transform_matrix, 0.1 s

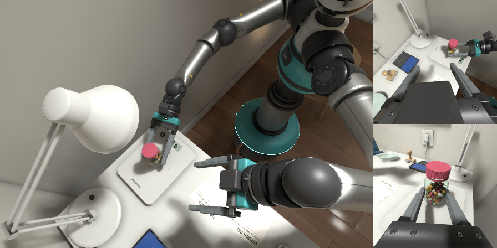R 547 323 61, 35 87 -34, 93 -38 0, 50. L 415 440 220, 69 -13 -71, -18 -98 1, 80. Camera 407 518 691, 5 -44 -90, -100 4 -8
right matrix: 0.129 0.927 0.352 0.547 0.319 -0.375 0.870 0.323 0.939 0.000 -0.344 0.061; gripper: 0.050
left matrix: 0.698 -0.182 0.693 0.415 -0.122 -0.983 -0.135 0.440 0.706 0.009 -0.709 0.220; gripper: 0.080

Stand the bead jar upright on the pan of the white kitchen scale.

right matrix: 0.139 0.914 0.382 0.550 0.316 -0.406 0.857 0.321 0.938 0.001 -0.345 0.046; gripper: 0.045
left matrix: 0.701 -0.178 0.690 0.414 -0.123 -0.984 -0.130 0.466 0.702 0.006 -0.712 0.221
